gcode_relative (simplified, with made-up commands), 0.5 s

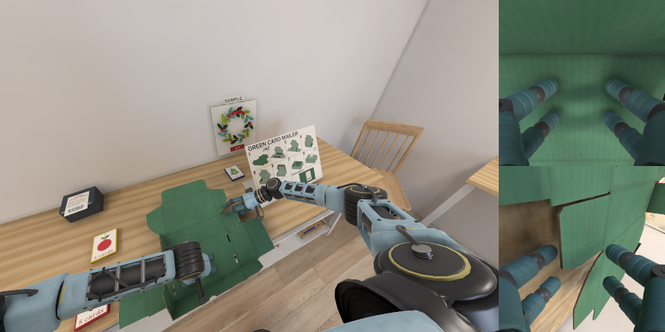R 548 -175 846, 31 79 -54, -19 60 77, 45, tips 18 -31 131, 19 30 131, -19 30 131, -19 -30 131. L 388 13 818, 23 0 -97, 4 100 1, 45, tips 18 30 131, 19 -30 131, -19 -30 131, -19 30 131. Base. Camera 127 -41 1461, 68 -36 -64, -47 -88 0

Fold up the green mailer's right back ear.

T1 G91 G1 X0.7 Y10.3 Z4.6 A-1.5 B0.3 C0.5 S45.1
T2 G91 G1 X3.6 Y0.1 Z-2.6 A0.1 B13.7 C0.0 S46.3
